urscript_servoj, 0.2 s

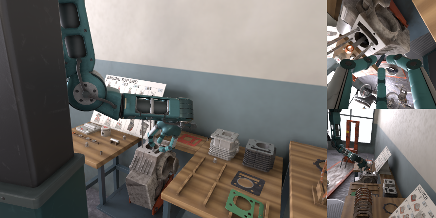R joints 60 0 82 60 -76 118, 348 -159 107, 25 42 -87, -97 7 -24, 24, tips 0 -20 153, 18 10 153, -18 10 153. Torso joints 831. Base. Camera -345 -301 485, 93 17 -32, 20 -98 4
servoj([1.0545, -0.0069, 1.4361, 1.0469, -1.3337, 2.0588])
rq_move(214)
set_thumb([0.000, -0.020, 0.153])
set_index([0.018, 0.010, 0.153])
set_middle([-0.018, 0.010, 0.153])
set_torso([0.831])
set_base([0.000, 0.000, 0.0000])

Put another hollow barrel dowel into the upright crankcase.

servoj([1.0992, -0.1333, 1.5694, 1.0157, -1.4470, 1.9661])
rq_move(213)
set_thumb([0.000, -0.019, 0.152])
set_index([0.017, 0.010, 0.153])
set_middle([-0.018, 0.011, 0.153])
set_base([0.000, 0.000, 0.0001])
